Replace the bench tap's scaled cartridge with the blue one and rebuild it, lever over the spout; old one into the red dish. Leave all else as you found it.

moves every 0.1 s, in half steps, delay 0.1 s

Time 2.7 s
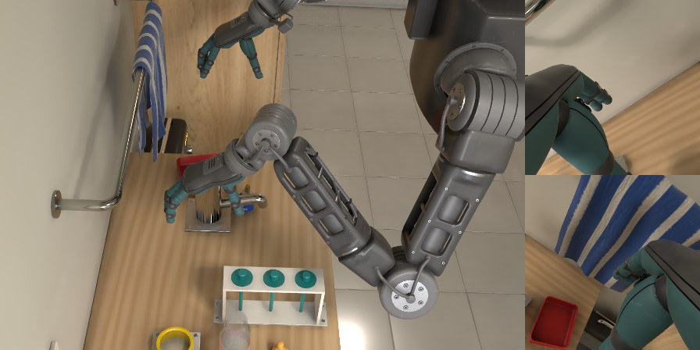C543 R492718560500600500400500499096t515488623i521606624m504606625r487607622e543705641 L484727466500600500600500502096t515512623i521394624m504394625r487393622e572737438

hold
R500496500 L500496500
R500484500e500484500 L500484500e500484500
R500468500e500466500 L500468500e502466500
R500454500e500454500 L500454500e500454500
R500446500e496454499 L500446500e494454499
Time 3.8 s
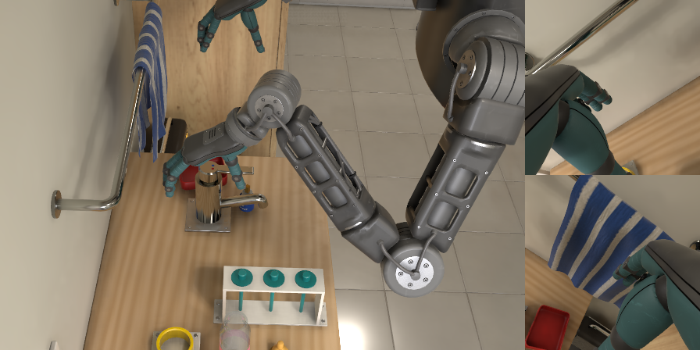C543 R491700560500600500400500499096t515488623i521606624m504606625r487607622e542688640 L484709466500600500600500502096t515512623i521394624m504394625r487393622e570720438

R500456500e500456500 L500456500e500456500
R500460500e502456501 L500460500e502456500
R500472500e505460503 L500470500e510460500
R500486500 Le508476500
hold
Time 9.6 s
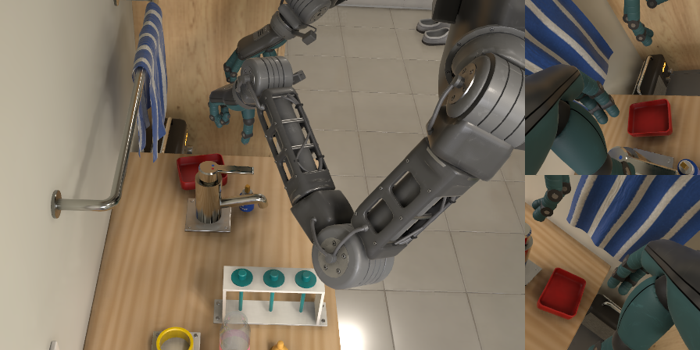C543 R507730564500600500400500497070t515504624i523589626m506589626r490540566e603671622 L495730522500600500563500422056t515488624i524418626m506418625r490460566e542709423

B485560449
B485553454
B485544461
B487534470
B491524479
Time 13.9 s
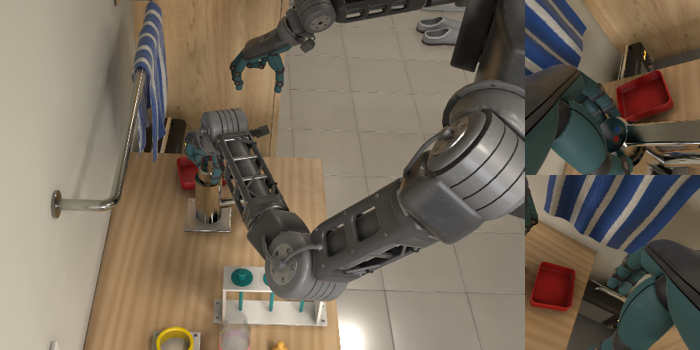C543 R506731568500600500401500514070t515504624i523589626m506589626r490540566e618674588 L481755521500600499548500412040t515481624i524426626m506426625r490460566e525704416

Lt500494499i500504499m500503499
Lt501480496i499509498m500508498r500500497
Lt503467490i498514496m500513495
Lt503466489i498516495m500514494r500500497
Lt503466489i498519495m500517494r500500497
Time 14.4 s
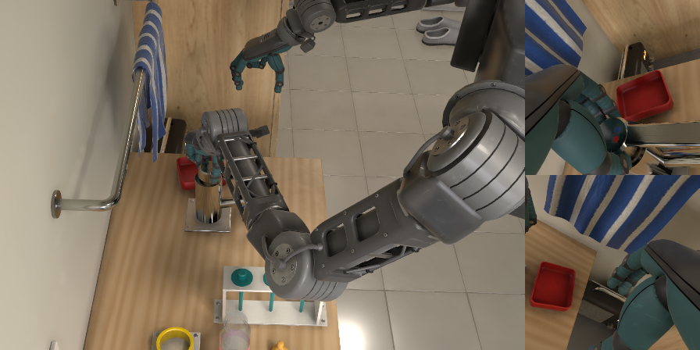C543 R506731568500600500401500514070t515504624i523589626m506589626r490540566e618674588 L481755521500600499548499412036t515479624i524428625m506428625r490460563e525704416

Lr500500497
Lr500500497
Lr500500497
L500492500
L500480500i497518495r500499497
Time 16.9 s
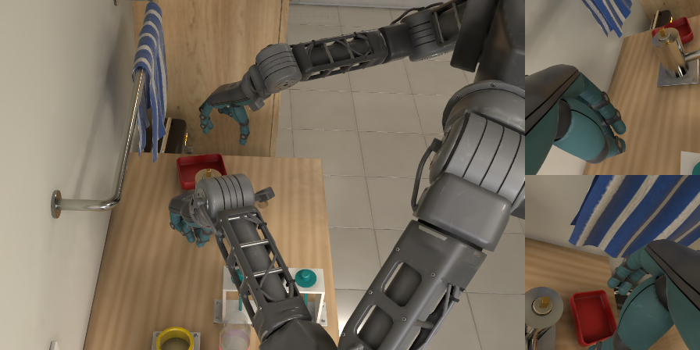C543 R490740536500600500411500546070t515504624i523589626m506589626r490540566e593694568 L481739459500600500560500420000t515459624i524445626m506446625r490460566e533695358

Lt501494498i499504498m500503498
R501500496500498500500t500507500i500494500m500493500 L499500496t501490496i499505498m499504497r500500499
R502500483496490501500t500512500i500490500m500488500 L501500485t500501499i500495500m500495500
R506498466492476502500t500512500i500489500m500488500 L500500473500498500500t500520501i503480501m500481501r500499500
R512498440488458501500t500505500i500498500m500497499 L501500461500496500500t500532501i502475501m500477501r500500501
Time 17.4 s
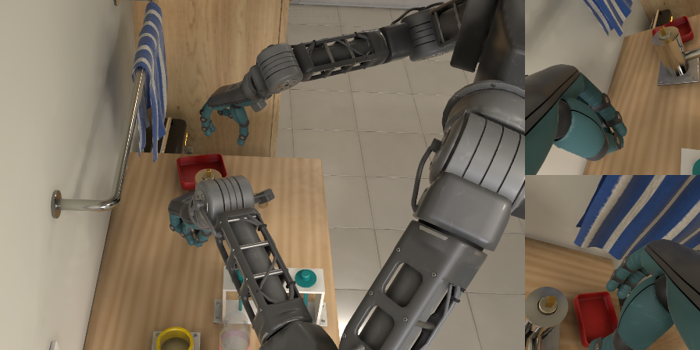C543 R490740533499600498408500539050t515514625i523580626m506579626r490540566e594694568 L481739456500600500560500420004t515460624i524442625m506442625r490460565e534694355

R518498420484444502500t501521496i500490498m500490497r500500498 L499500453t500528501i500477500m500476500
R519504407478436501500t500505499i500496499m500496499r500499500 L498502449500496500500i498487500
R517514406473434498500t501520496i499487498m500488498r500500498 L501502451
R513528408470436495500t499491502i500503501m500504502r500500501 L500500457i499498500
R512540411469438491500 L498500467500498500500
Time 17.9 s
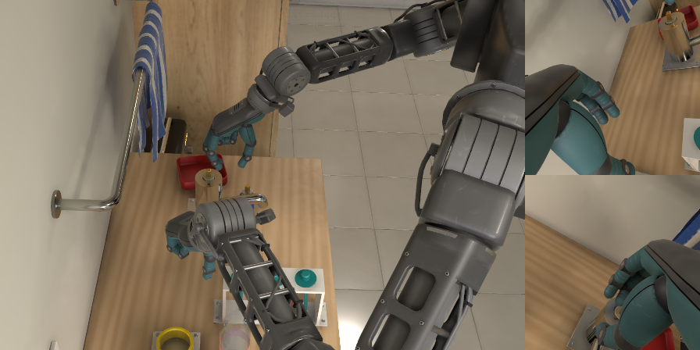C543 R495743509506598479401503485024t516531622i523570624m506569624r490540564e594693569 L480739444500600500562500422055t515488625i524418626m506418625r490460566e537686345

R510552413466438487500t499487502 L500500482
R509558416465440484500m500502500r500500501
R507562416465442484500
R506558421468446485500
R506544437475458490500
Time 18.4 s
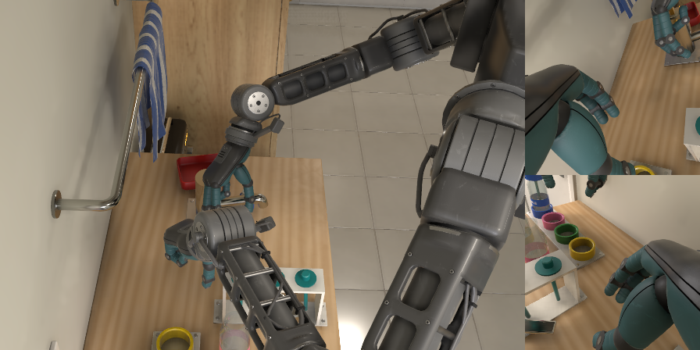C543 R498757487535586462423503436044t515518624i523576625m506576625r490540566e579696555 L480739442500600500563500422056t515488625i523418626m506418625r490460566e538684343

R503526460484474494500
R502512483493488497500
hold
hold
hold
hold
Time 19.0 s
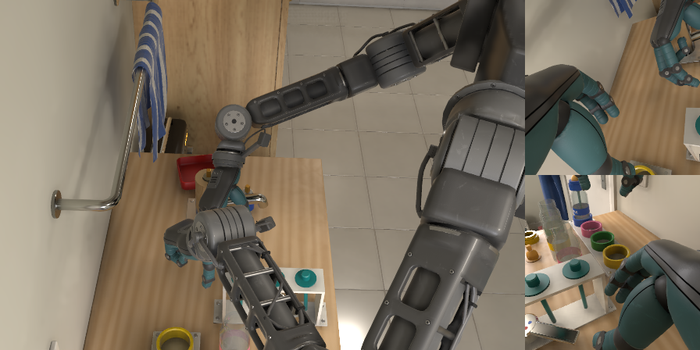C543 R499760481542582461432500427044t515518624i523576625m506576625r490540566e574697548 L480739442500600500563500422056t515488625i523418626m506418625r490460566e538684343

hold
Rt500496501i499505501m500495498
Rt500486501i497515501m499479485
Rt501477500i495524500m499472469
Rt500475498i494523497m500475457
Ri495514496m501489469
Rm501496484
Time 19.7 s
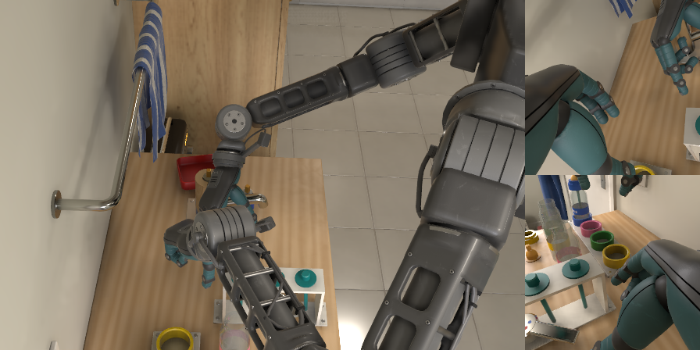C543 R499760481542582461432500427066t515493624i518601625m505545587r490540566e574697548 L480739442500600500563500422056t515488625i523418626m506418625r490460566e538684343

Rt500497499m501499493
Rm500500495
hold
Rm500500499
hold
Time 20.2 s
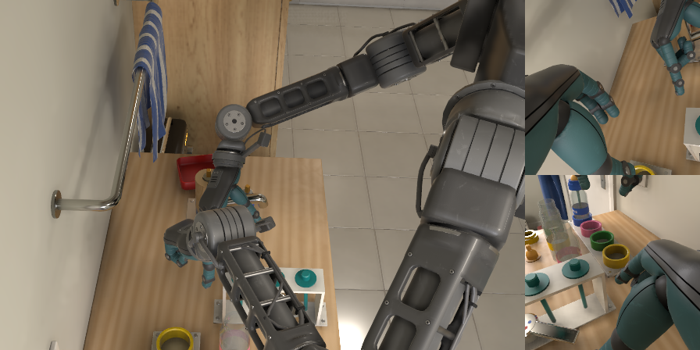C543 R499760481542582461432500427070t515488623i516602625m506544575r490540566e574697548 L480739442500600500563500422056t515488625i523418626m506418625r490460566e538684343

hold
R503510497500498500500t500508501i499496500
R507518494t500517501i499489500
R510526489498498500500t500516501
R510528489497498503500t500513501i500494499
R510530489t500514500i500492499
R510530489499498502500t500513500i500489500
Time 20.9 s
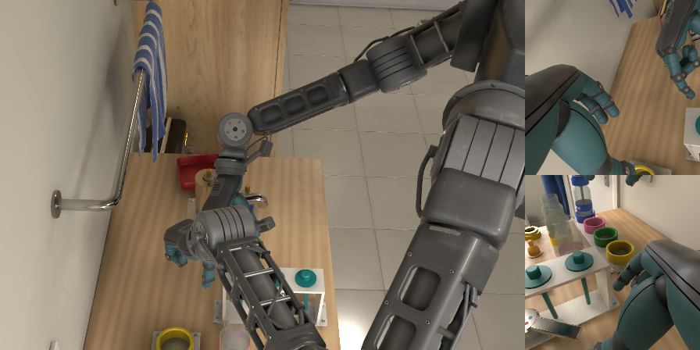C543 R500766480542582460433498426046t515506625i515590625m506544575r490540566e575700544 L480739442500600500563500422056t515488625i523418626m506418625r490460566e538684343

R510530491499496502500t500510500i500489500
R510530491t500498500i500497500
R510530489499498502500t501510499i501488499m500500498r500500499
R510530489499498502500t500502500i500495500m500500499r500501500
R512530489499498502500t500503500i500496500r500501500
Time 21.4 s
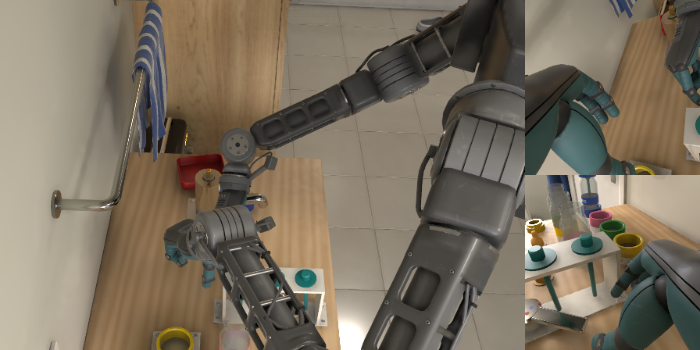C543 R503773477541582460435496425025t515519624i515574625m506544574r490540566e575702540 L480739442500600500563500422056t515488625i523418626m506418625r490460566e538684343

R510530491499498502500t501511498i501488498r500500499
R510526491498498500500t501500500i499500500m500500501r500499500
R506522492498498500500t500498500i500502500
R503512495r500500501
hold
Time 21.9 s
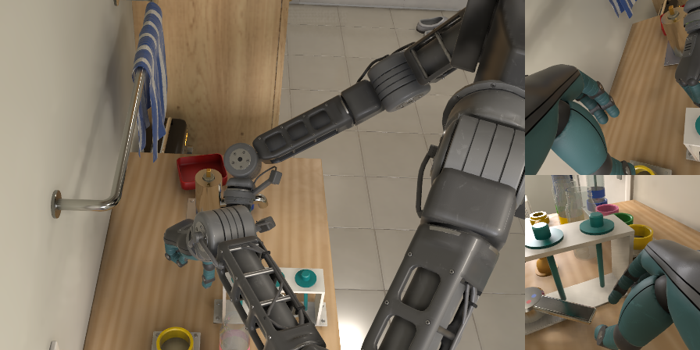C543 R505780475541582459436494423021t515522624i515572625m506543574r490540566e575703535 L480739442500600500563500422056t515488625i523418626m506418625r490460566e538684343

hold
R500500500
R501500498
R507504494
R514508489498500500500
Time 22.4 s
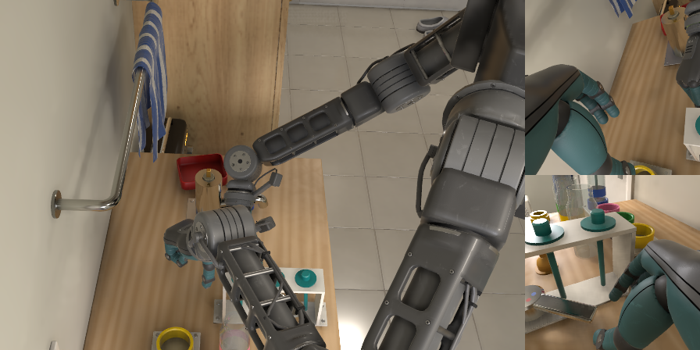C543 R505780474541582459436494423023t515520624i515573625m506543574r490540566e576703536 L480739442500600500563500422056t515488625i523418626m506418625r490460566e538684343

R519510485
R521510483
R519506485500500502500
R515504486
R509502494
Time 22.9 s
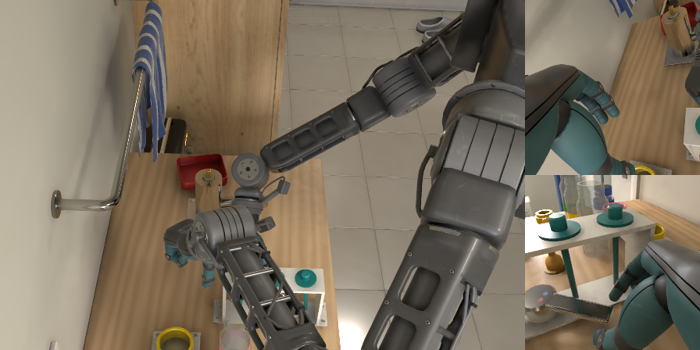C543 R510782471540582459436493423023t515520624i515573625m506543574r490540566e580706536 L480739442500600500563500422056t515488625i523418626m506418625r490460566e538684343

hold
hold
Rt500505500i500496500
hold
Rt500505500
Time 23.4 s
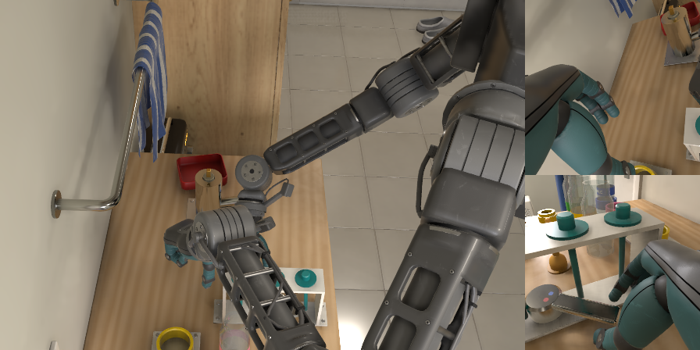C543 R511783470540582459436493423019t515523624i515570625m506543574r490540566e580706536 L480739442500600500563500422056t515488625i523418626m506418625r490460566e538684343

Rt500504500i500496500
Rt500504500
Ri500496500
Rt500504500i500496500
Rt500504500i500496500
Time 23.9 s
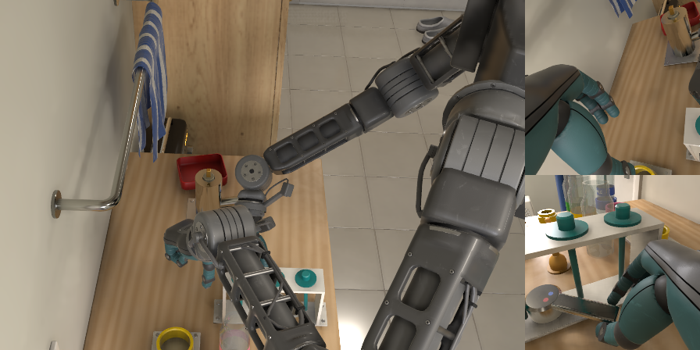C543 R511783470540582459436493423011t515529624i516565625m506543574r490540566e580706536 L480739442500600500563500422056t515488625i523418626m506418625r490460566e538684343

Ri500496500
Rt500502499i500497499
Rt500509497i501490497m500500498r500500498
Rt501517494i502484494m500500497r500500497
Rt502519494i503482494m500500497
Rm500500497r500500497
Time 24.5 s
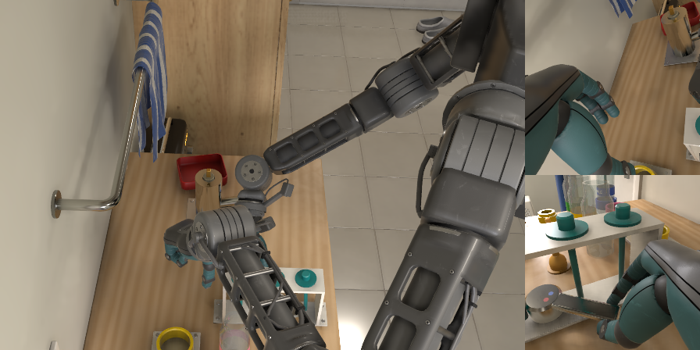C543 R511783470540582459436493423007t515531624i515563625m506544572r490540564e580706536 L480739442500600500563500422056t515488625i523418626m506418625r490460566e538684343

Rm500500497r500500497
Rm500500497
Rt501518494m500500497r500500497
hold
R494500510m500500497r500501497
R488500519
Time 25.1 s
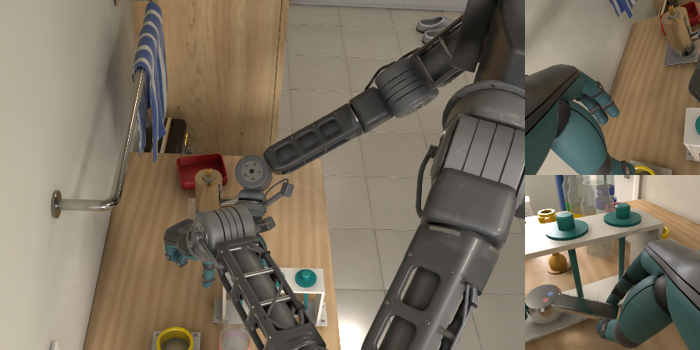C543 R510783471540582459436493423007t515531624i516563625m507544567r490541559e580706536 L480739442500600500563500422056t515488625i523418626m506418625r490460566e538684343

R480500527500502500500m500500497r500501498
R478498530500504500500e483488506
R482500535500506500500e491490513
R483500541503508503500t502518494m500501499r500501499
R491500547508518506500
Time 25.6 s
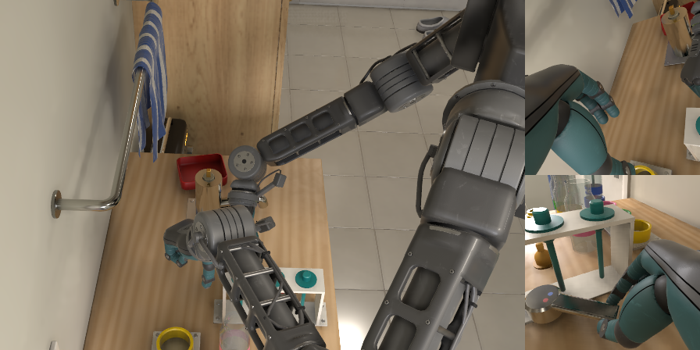C543 R505783479538582458433493426007t515531624i516563625m507544564r490542557e577704538 L480739442500600500563500422056t515488625i523418626m506418625r490460566e538684343

R497500556513528509500
R509502564517540512500
R516500560520548514500
R523500546517548512500
R527498535516546508500
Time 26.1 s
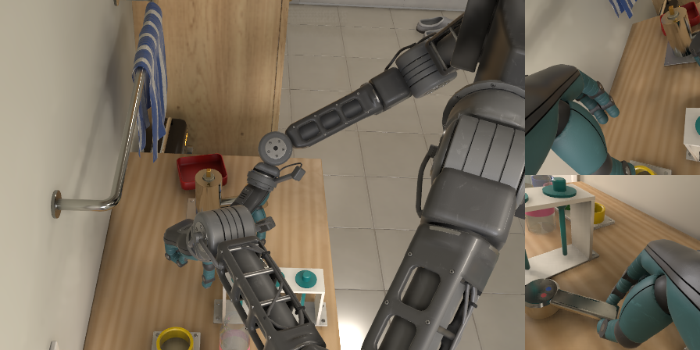C543 R507783494515591462412494453008t515531624i516563625m507545563r490543556e596705555 L481739442500600500563500422056t515488625i523418626m506418625r490460566e538684343

R526498525514544507500
R527498520514542507500
R527500518514542505500e595538457
R529500518515546505500
R534500513516554500500 L500500500
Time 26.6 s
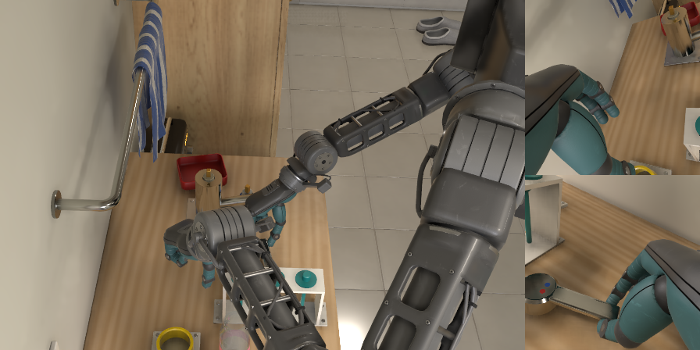C543 R513783500497596471401493489008t515531624i516563625m507545563r490543556e618711550 L480739442500600500563500422056t515488625i523418626m506418625r490460566e538684343

R539500507516558498500
R540502505516562498500
R539504507516558498500e567510367
R530504505512544497500e539502415
R517500504508526498500e515500461
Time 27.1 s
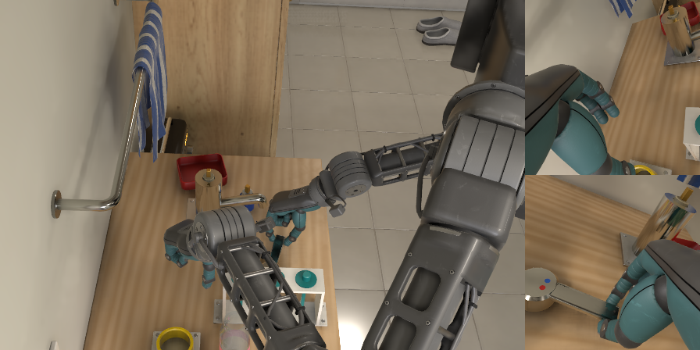C543 R523783502488598487407493536008t515531624i516563625m507545563r490543556e638716521 L480739442500600500563500422056t515488625i523418626m506418625r490460566e538684343

R507500503506512499500e505500486
hold
hold
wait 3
R500502498
hold
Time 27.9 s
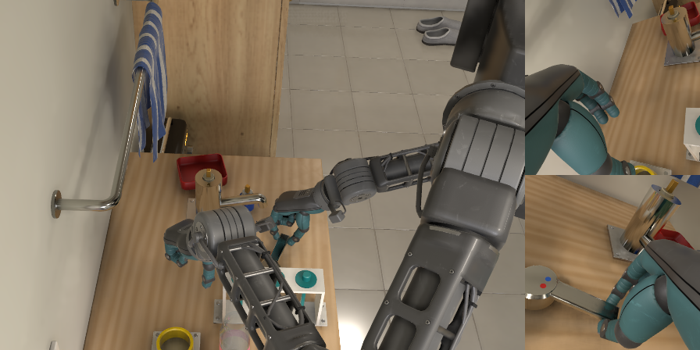C543 R524783503488599490409493540008t515531624i516563625m507545563r490543556e638716519 L480739442500600500563500422056t515488625i523418626m506418625r490460566e538684343

R500500498
Rt504518494r500501500
hold
Rt503516495i502484495
Rt501507498i501493498
R500498500t499500500i500501500r500499500e497500513
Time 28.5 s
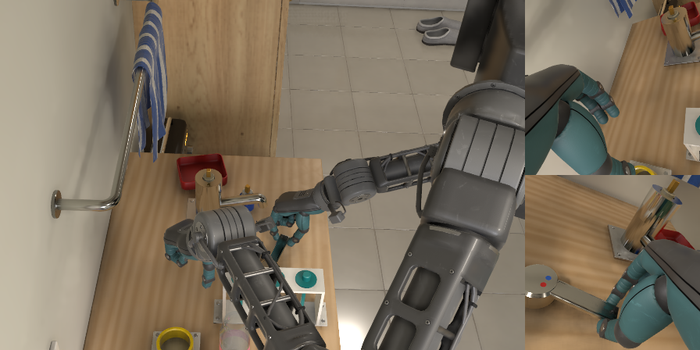C543 R524783502488599490409493540008t516531624i516563625m507545563r490543556e638716519 L480739442500600500563500422056t515488625i523418626m506418625r490460566e538684343

Rt499497500i500503500e496500517
R499496502t500496500i500504500
R500486502t500490500i500509500m500499504r500499503
R501472504t500496500i499503500m500500506r500499505
R496444507501502498500t500487500i499512500m500500506r500499505
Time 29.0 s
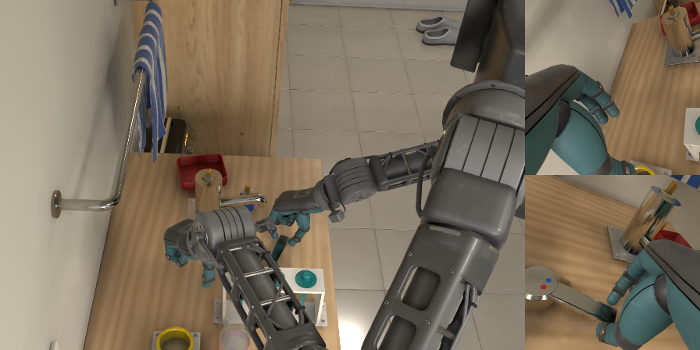C543 R523781503488599490409493540018t515524624i516570625m507544565r490542558e638716522 L480739442500600500563500422056t515488625i523418626m506418625r490460566e538684343

R488416511503504495500t500481500i499518500m500500506r500499506
R480398513506506490500m500499505r500499505
R478392513507508488500e456508515
R470392513509510487500m500500502e435510522
R461398519509510487500r500500501e415508531
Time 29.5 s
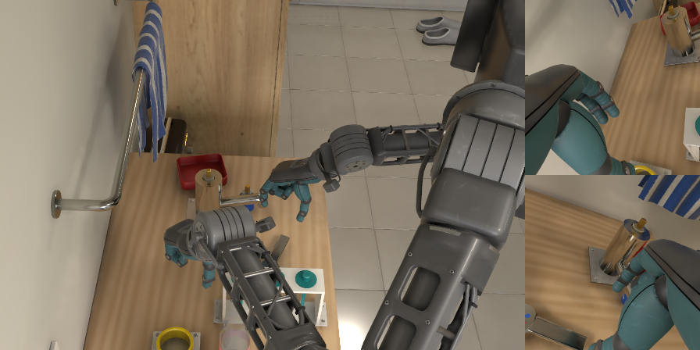C543 R520758505494600495411497545046t515505624i515589625m507543573r490540565e631717525 L480739442500600500563500422056t515488625i523418626m506418625r490460566e538684343

R442420524508512490500e398504530 L506500507500494500500
R420446535505516495500e383492544 L515502521500486500500
R405472543503516497500e382482549 L533504544500472498500
R400490548501516498500e388474549 L548506563500456498500
R401508544500512498500e400470538 L559506576500446500500
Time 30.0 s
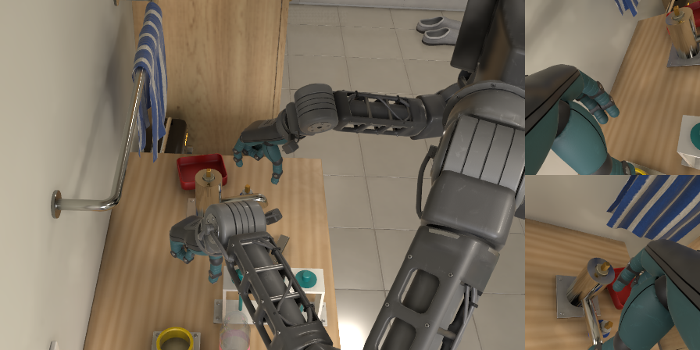C543 R502742514500600500417500556048t515504624i515589625m507544574r490540566e603714535 L485739448500600500573500432056t515488625i523418626m506418625r490460566e543695351

R404522539498508500500e413466533 L563504582500442500500
R423526529499504502500e436472517 L563506584500442500500
R447524519500502502500e462484503 L563510584498442500500
R475518506 L565528575498444500500
L561544568498446500500
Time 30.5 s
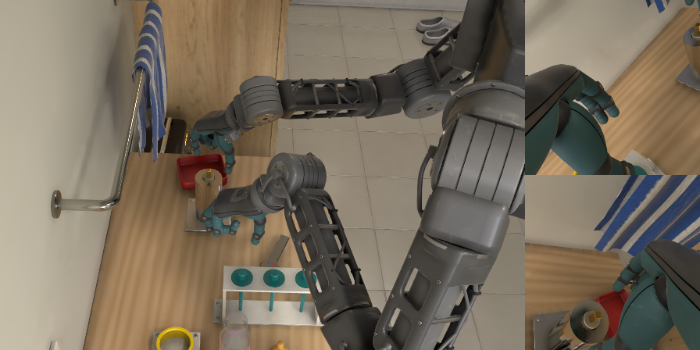C543 R482747522500600500420500560048t515504624i515589625m507544574r490540566e587709539 L501742469501600500597499477056t515488625i523418626m506418625r490460566e557715381

R500502500 L557562556498452500500
L550576548500460500500
L539586534500470500500
L528590522500478500500e522502532
L515576511500488500500
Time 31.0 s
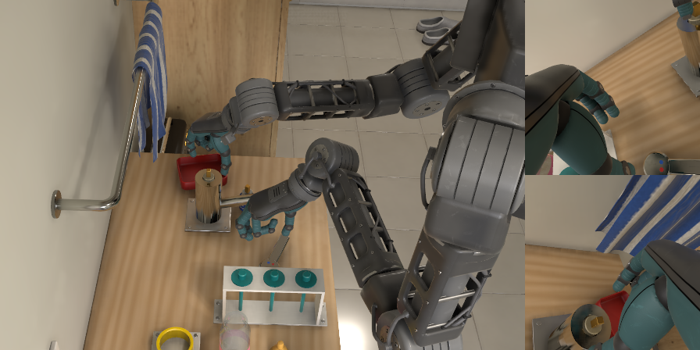C543 R482748522500600500420500560048t515504624i515589625m507544574r490540566e588709539 L514760481501600500599499514056t515488625i523418626m506418625r490460566e569718398

L503554503
L500530500
hold
hold
hold
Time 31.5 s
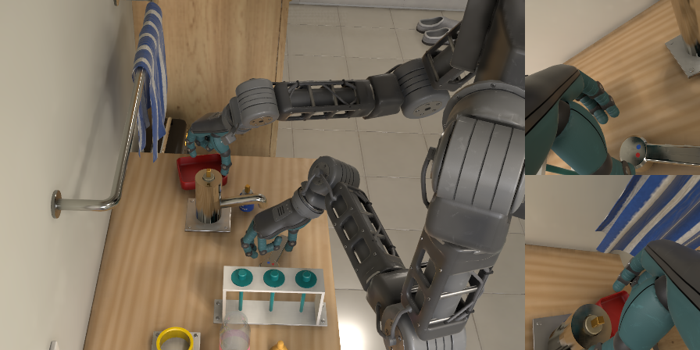C543 R482748522500600500420500560048t515504624i515589625m507544574r490540566e588709539 L516770482501600500599499517056t515488625i523418626m506418625r490460566e569718399

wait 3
Rt500498501i502504501m499500507
Rt500492501i504510501m498508528
Rt500487500i506511500m499535546
Rt500487498i507511498m500558541
Ri505507498m501547522
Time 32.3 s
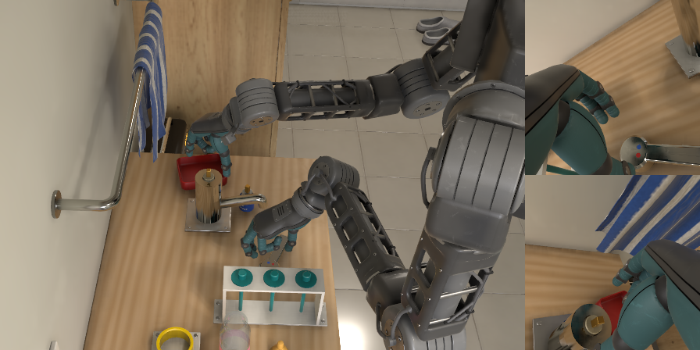C543 R482748522500600500420500560073t515493625i520600626m504562614r490540566e588709539 L515770482501600500599499517056t515488625i523418626m506418625r490460566e569718399

Rm502528504
Rm501513500
hold
hold
hold
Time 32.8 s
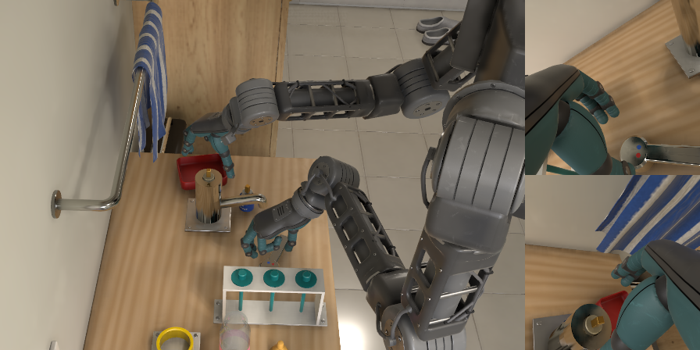C543 R482748522500600500420500560096t515488623i524605624m506606625r490540566e588709539 L515770482501600500599499517056t515488625i523418626m506418625r490460566e569718399

L500510500499504502500
L500524498499508502500
L499542496
L497554497500506500500
L498554499
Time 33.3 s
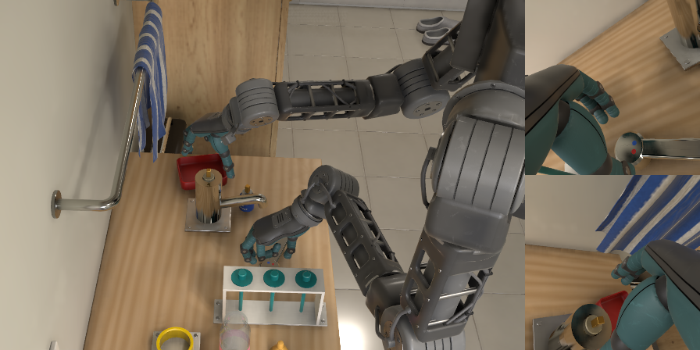C543 R482748522500600500420500560096t515488623i524605624m506606625r490540566e588709539 L515778482500600500599500513056t515488625i523418626m506418625r490460566e568718398

L500546498
L500536500
L500526500
L500512500
hold
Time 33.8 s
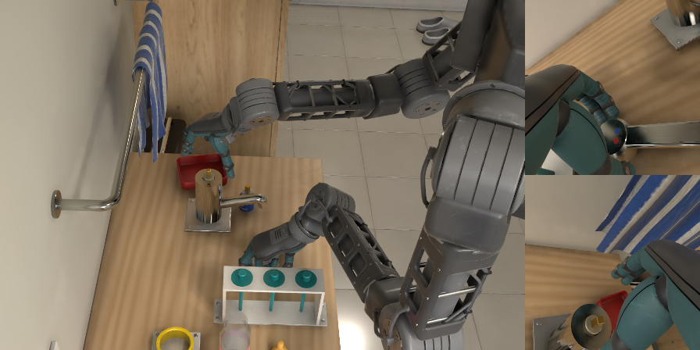C543 R482748522500600500420500560096t515488623i524605624m506606625r490540566e588709539 L515786482500600500599500512056t515488625i523418626m506418625r490460566e568718399

hold
Lt500495500i500504500m500505501
Lm500505501
Lt500495500i500505500m500505500
Lt500496500i500505500m500506500
Lt500496500i500506500m500506500
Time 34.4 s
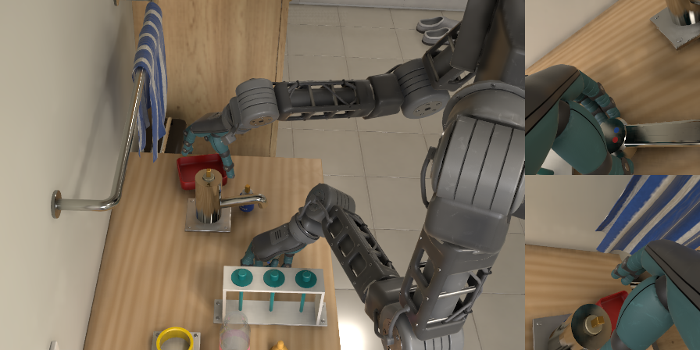C543 R482748522500600500420500560096t515488623i524605624m506606625r490540566e588709539 L515786482500600500599500512045t515483625i523423626m506424626r490460566e568718399

Lt500496500i500506500m500506500
Lt500499500i500506500m500503500
Lt500498499i500502499m500502499
Lt501485497i500507498m500507497r500500498
Lt502472493i499512497m500512496r500500497
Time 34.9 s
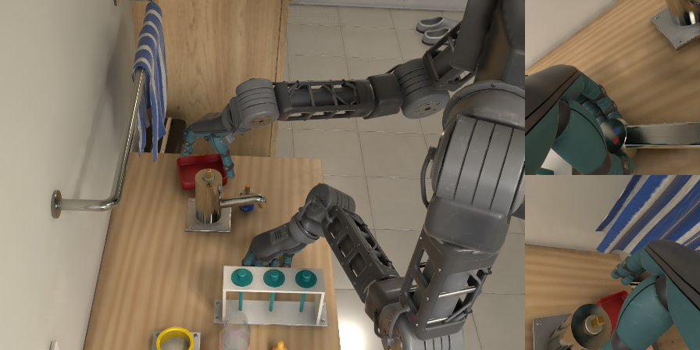C543 R482748522500600500420500560096t515488623i524605624m506606625r490540566e588709539 L515786482500600500599500512038t515482624i524429625m506429625r490460566e568718399

Lt503464489i498516496m499516494
Li498516496r500500497
Li498518495m499517494r500500497
hold
Lr500500497
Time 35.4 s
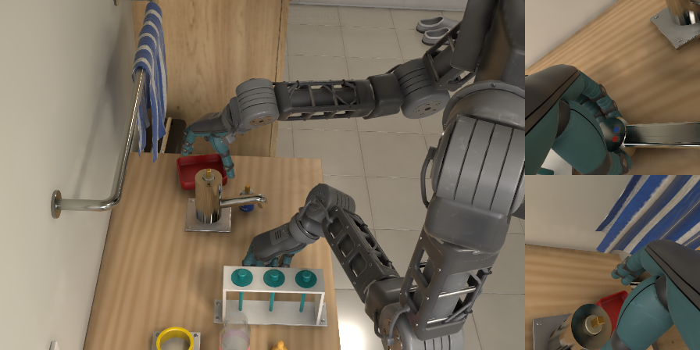C543 R482748522500600500420500560096t515488623i524605624m506606625r490540566e588709539 L515786482500600500599500512036t515480624i524429625m505429625r490460561e568718399

hold
Lr500499497
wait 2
Li497518495r500499498
hold
Rt500510502i500494501m500494500 L500498500
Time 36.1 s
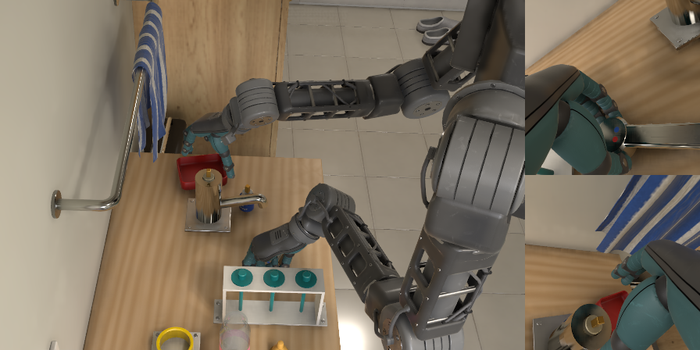C543 R482748522500600500420500560096t515488623i524605624m506606625r490540566e588709539 L515786482500600500599500512036t515480624i524429625m505429625r490458557e568718399

Rt500516502i500488501m500488500 L500486500t504466488r500499500
Ri500489500m500488500 L500468500e496500493
Rt500504500m500489500 L498444500500502500500e495500487
Rt500502499m500495500 L496424499500506500500e494498483
Rt500500499m500499500 L497406497500508500500e493498481
